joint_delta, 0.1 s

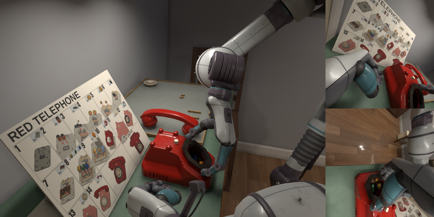R joints 57 25 -58 109 39 -82 -42, 628 30 80, 46 -30 -84, -5 93 -37, 103, tips 21 -4 153, 30 119 154, 6 119 154. L joints 61 24 -41 49 113 -71 -15, 773 87 47, -52 -74 -41, -84 54 8, 0, tips 29 -53 100, 26 -59 153, 8 -54 93. Torso joints 523. Base. Camera 924 523 503, -31 -84 -44, -94 34 1

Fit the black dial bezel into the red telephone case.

R500500500498499500500511t500493500i500507500m500508500 L500500500499500500500500t500498500i499499500m500500500 B500500500
